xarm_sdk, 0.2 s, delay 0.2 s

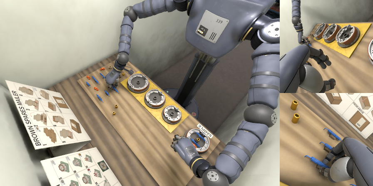R 559 -274 34, 1 0 -100, 100 0 1, 0, tips 15 36 125, 16 58 126, 6 44 74, -10 40 66, -21 39 59. L 565 272 144, 1 -24 -97, 44 87 -21, 31, tips 15 -24 124, 24 -70 125, 7 -70 126, -10 -40 66, -22 -39 60. Base. Camera 806 239 800, -39 -40 -83, -75 66 3
right.set_servo_cartesian([559.1, -273.7, 34.0, 179.7, 0.2, 90.3])
right.set_gripper_position(0)
right.move_thumb(14.9, 35.8, 124.8)
right.move_index(15.8, 58.1, 126.1)
right.move_middle(6.3, 43.6, 74.0)
right.move_ring(-9.8, 40.0, 66.2)
right.move_little(-21.3, 38.9, 59.3)
left.set_servo_cartesian([564.8, 272.4, 144.2, -167.8, 6.8, 154.7])
left.set_gripper_position(277)
left.move_thumb(15.4, -23.6, 124.3)
left.move_index(23.7, -69.7, 125.3)
left.move_middle(6.8, -70.1, 125.7)
left.move_ring(-9.8, -40.2, 65.8)
left.move_little(-21.6, -39.1, 59.7)
base.move(0.0, 0.0, 0.0)

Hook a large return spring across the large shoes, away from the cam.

right.set_servo_cartesian([559.1, -273.9, 39.2, 180.2, 0.4, 90.3])
right.set_gripper_position(3)
right.move_thumb(15.9, 47.4, 120.0)
right.move_index(17.8, 46.2, 121.2)
right.move_middle(6.3, 43.7, 70.1)
right.move_ring(-9.8, 40.0, 62.4)
right.move_little(-20.3, 38.9, 56.3)
left.set_servo_cartesian([564.7, 272.2, 144.0, -167.8, 6.8, 154.7])
left.move_thumb(15.5, -23.5, 124.3)
left.move_index(23.6, -69.1, 125.3)
left.move_middle(6.8, -70.2, 125.6)
left.move_ring(-9.8, -40.2, 65.1)
left.move_little(-21.4, -39.1, 59.7)
